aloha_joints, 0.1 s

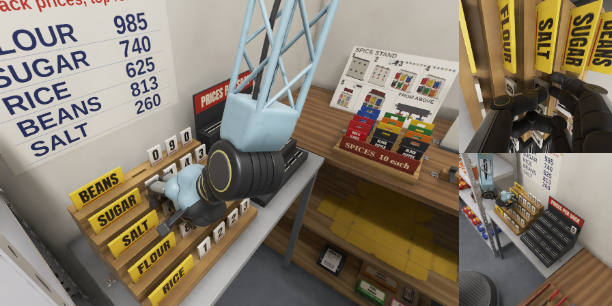R joints 28 52 24 128 25 -42 -29, 701 -98 930, 62 -18 -77, 73 -22 64, 3, tips 0 10 162, 30 37 178, 0 36 178, -30 -25 119. Torso joints 659. Camera 456 196 1364, 29 -74 -61, -93 -37 1
[0.491, 0.904, 0.427, 2.239, 0.439, -0.739, -0.498, 0.02, 0.000, 0.010, 0.162, 0.030, 0.037, 0.178, 0.000, 0.036, 0.178, -0.030, -0.025, 0.119, 0.659]

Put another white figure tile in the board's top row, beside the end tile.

[0.490, 0.921, 0.423, 2.229, 0.431, -0.745, -0.497, 0.02, 0.000, 0.010, 0.162, 0.030, 0.037, 0.178, 0.000, 0.037, 0.178, -0.030, -0.025, 0.119, 0.659]
